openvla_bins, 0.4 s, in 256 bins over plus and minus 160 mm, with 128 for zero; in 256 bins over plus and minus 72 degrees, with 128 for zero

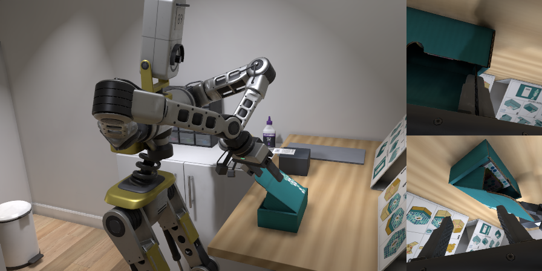R 182 108 1033, 60 63 50, -58 -8 81, 68. L 245 144 1221, 78 60 -17, 40 -28 88, 2. Base. Camera 1450, -4 -95 -29

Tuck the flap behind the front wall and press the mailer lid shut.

160 121 158 119 84 127 236 128 128 128 128 128 128 0 128 128 128
